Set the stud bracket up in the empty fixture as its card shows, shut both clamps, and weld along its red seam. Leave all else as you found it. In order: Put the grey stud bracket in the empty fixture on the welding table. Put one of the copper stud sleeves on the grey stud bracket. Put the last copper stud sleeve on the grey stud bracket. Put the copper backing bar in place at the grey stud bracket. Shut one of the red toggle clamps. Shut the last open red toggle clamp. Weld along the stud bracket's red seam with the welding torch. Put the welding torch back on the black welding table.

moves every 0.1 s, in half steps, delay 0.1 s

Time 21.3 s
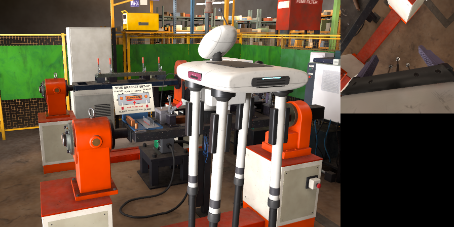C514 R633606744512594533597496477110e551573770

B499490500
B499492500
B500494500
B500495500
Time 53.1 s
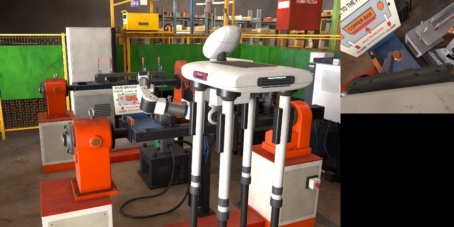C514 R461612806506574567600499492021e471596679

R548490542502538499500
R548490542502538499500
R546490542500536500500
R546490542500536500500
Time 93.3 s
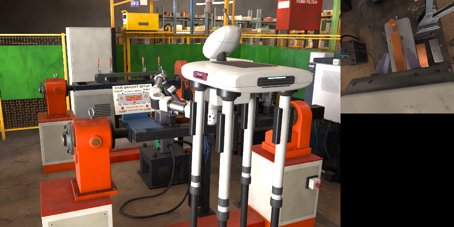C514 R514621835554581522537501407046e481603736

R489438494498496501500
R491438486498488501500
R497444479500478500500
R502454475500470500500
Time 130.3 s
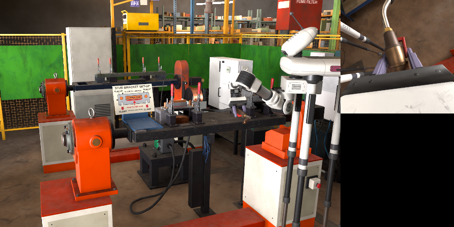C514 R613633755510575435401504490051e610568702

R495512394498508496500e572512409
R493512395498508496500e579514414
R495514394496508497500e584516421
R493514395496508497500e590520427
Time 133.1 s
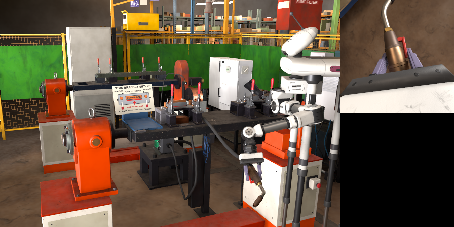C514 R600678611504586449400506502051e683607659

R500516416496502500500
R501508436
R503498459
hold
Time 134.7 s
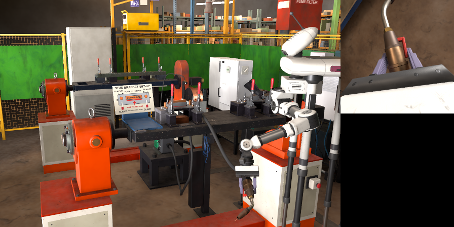C514 R590691612494582443404511525051e678613658

R462516566487532495500
R465514563488530497500
R469510556486528498500
R474504552486526498500
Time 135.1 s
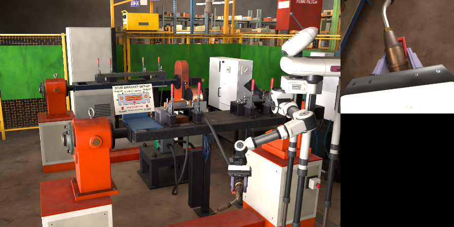C514 R583695624484578439411516543051e676614658

R475500551486526498500
R477498550484526499500
R478498548483524501500
R476496549483524501500
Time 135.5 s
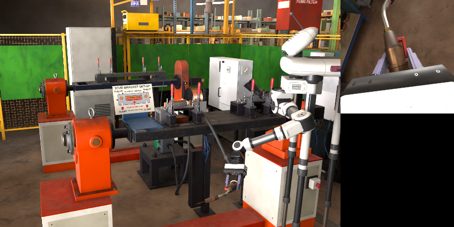C514 R578697635473572436420521557051e673615658

R476496549484524499500
R477496550484524499500
R479494550482524500500
R478492548480524500500
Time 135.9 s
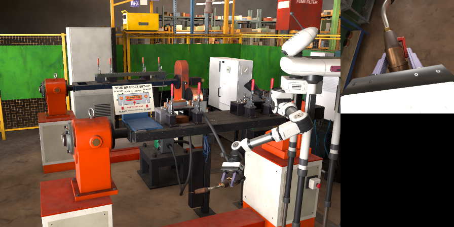C514 R572697645462565434431528567051e670616658

R477490550480524500500
R479486550479524503500
R479484550479522503500
R480482547479520503500
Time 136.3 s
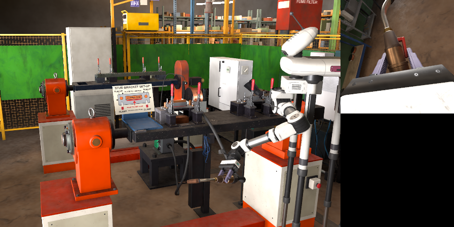C514 R567696656449556434443535574051e666617659

R480480547479522503500
R481478549478522506500
R481476549478520506500
R479474550478518506500
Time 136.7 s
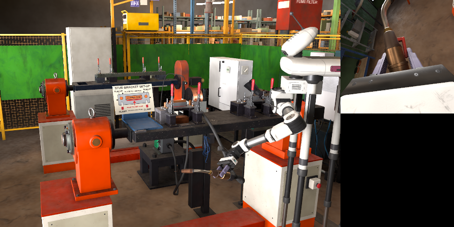C514 R563693666438545436453543577051e661617659

R480472547476518505500
R483472548476520505500
R484468547476520505500
R484466545474518506500
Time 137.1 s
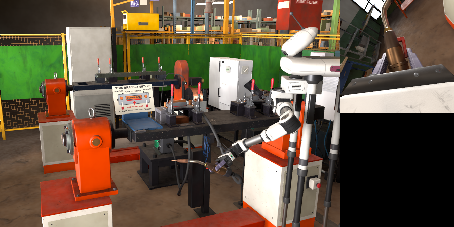C514 R558688677428534440461552576051e655617660

R484464545474516506500
R485460543474516506500
R486458542474516506500
R486454540472516506500
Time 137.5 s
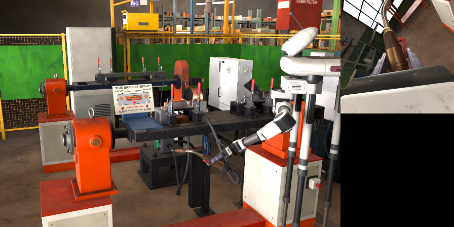C514 R555681687419523445469562572051e648615662

R487454539472516506500
R489452538472516506500
R490452536472514506500
R489452534472514506500
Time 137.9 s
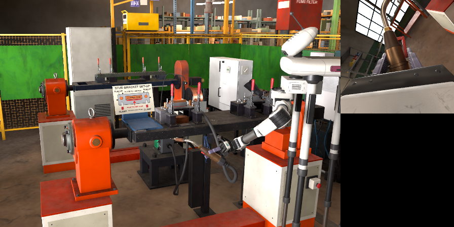C514 R552670696412509454475574563051e641608664

R489450534471514505500e484474508
R490448536471514505500e496484502
R491448533469514505500e504488498
R494448529469512505500
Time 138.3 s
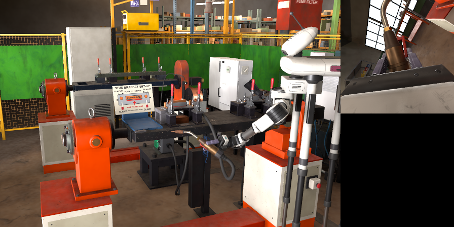C514 R549662703408500462478582553051e639605665

R494448529470512507500
R493446532470514507500e501470502
R495446531469514505500e517480494
R497444530472514506500e523480492
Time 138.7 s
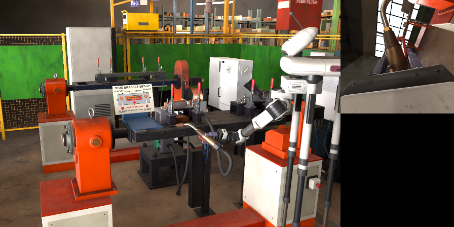C514 R548651710404491472480590538051e639599666

R497442532472516506500e522480496
R499442531472516506500e523476498
R502440532472516506500e529478495
R502440532473516508500e531476495
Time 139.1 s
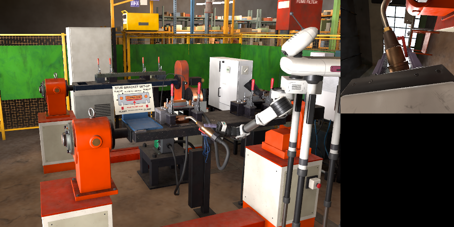C514 R547638718402484488481596523051e646594665

R503440534473518508500e533480496
R500440538473518508500e530478497
R500438542475518507500e526482499
R498440547477518507500e523484498
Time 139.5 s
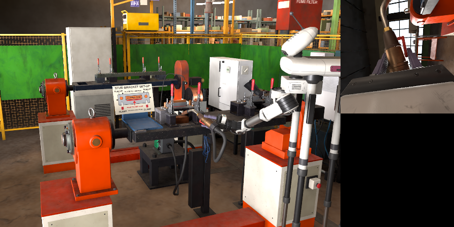C514 R548628725402480502480597511051e651590664

R496444548477518507500e516492501
R492444550479518508500
R492446554481520507500e501486506
R485448558481520507500e493496503
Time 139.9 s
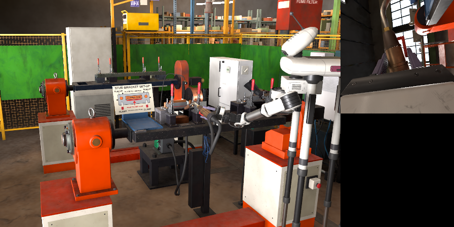C514 R547617736404478518478598500051e655587664

R477454555481518507500e478492510
R469462552486514507500e462478518
R465472547487512506500e455482521
R458480542489510505500e453492518
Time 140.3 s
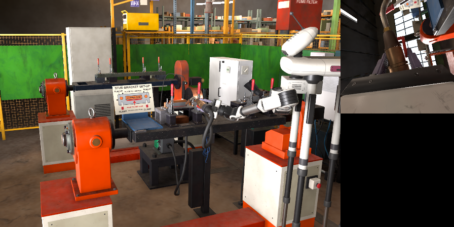C514 R542608748408478533475597494051e651584666

R453486535491508504500e448492522
R452492534493506503500e447498523
R452494529493504503500e450504521
R455496526493504503500e455504521
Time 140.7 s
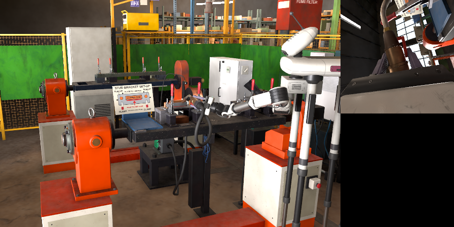C514 R532606757411479540474596492051e640583670

R464496521e462504518
R479494512e478502510
Re492500506
hold
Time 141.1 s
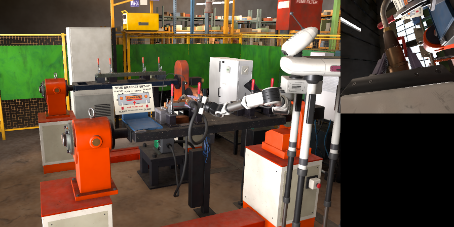C514 R525606761411480541474596491051e632584673

hold
R500496500495502504500
hold
hold
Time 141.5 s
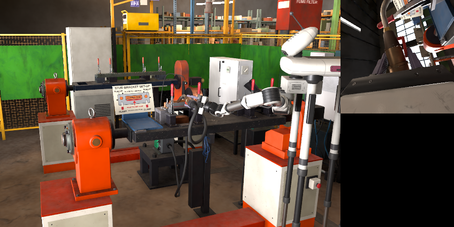C514 R524606761411480542474596491051e632584673

hold
hold
R503494501
R503492501496500506500
